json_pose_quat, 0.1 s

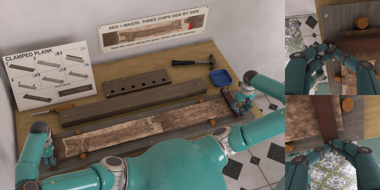R 313 -464 65, 0 -1 -100, -16 -99 1, 8, tips 0 -12 143, 12 9 144, -12 18 148. L 317 467 64, -1 1 -100, 99 -14 -1, 8, tips 0 11 143, 12 -19 148, -12 -9 145. Base. Camera -489 307 1376, 61 -20 -77, -30 -95 0
{"right": {"position": [0.313, -0.464, 0.065], "rotation": [0.004, 0.997, -0.081, 0.000], "gripper": 0.008, "thumb": [0.000, -0.012, 0.143], "index": [0.012, 0.009, 0.144], "middle": [-0.012, 0.018, 0.148]}, "left": {"position": [0.317, 0.467, 0.064], "rotation": [0.005, -0.757, -0.654, -0.001], "gripper": 0.008, "thumb": [0.000, 0.011, 0.143], "index": [0.012, -0.019, 0.148], "middle": [-0.012, -0.009, 0.145]}, "base": [0.000, 0.000, 0.000]}

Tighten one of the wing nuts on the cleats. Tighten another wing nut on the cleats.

{"right": {"rotation": [0.005, 0.997, -0.082, 0.000], "gripper": 0.027, "thumb": [0.000, -0.023, 0.145], "index": [0.012, 0.021, 0.146], "middle": [-0.012, 0.021, 0.147]}, "left": {"position": [0.317, 0.467, 0.063], "rotation": [0.005, -0.756, -0.655, 0.000], "gripper": 0.030, "thumb": [0.000, 0.027, 0.146], "index": [0.012, -0.021, 0.147], "middle": [-0.012, -0.021, 0.146]}}
